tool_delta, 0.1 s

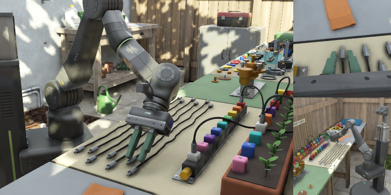R -21 364 731, -35 71 -61, -87 0 49, 24. Base. Camera 405, 0 28 96, 100 -1 0

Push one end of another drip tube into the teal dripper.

R496500509500500500500 B500500500
